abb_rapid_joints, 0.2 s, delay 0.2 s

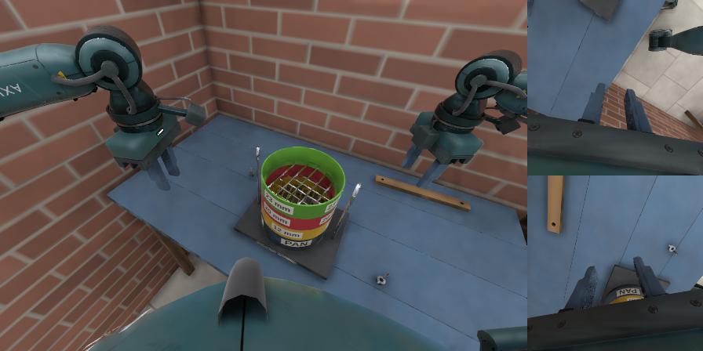R joints 89 73 -83 107 -88 96 -56, 415 -371 202, -1 1 -100, -100 1 1, 52. L joints 98 45 -86 115 -81 97 -35, 399 159 241, 0 1 -100, -96 27 0, 28. Torso joints 362. Base. Head -4 46. Camera 110 -6 531, 69 -5 -72, -7 -100 0
T_ROB_R: MoveAbsJ [88.9,73.3,-82.8,106.8,-87.8,96.5,-55.6], vmax, fine, tool0;
T_ROB_R: g_MoveTo 52.3;
T_ROB_L: MoveAbsJ [98.0,44.7,-85.8,114.6,-80.6,96.9,-34.8], vmax, fine, tool0;
T_ROB_L: g_MoveTo 28.2;
Set_torso [362.4];
Set_base [0.0,0.0,0.0];
Set_head [-4.0,45.9];

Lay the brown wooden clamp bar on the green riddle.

T_ROB_R: MoveAbsJ [84.3,71.5,-83.8,87.4,-91.4,91.3,-58.3], vmax, fine, tool0;
T_ROB_L: MoveAbsJ [98.0,44.7,-85.8,114.5,-80.6,96.9,-34.9], vmax, fine, tool0;
Set_head [-3.9,45.9];
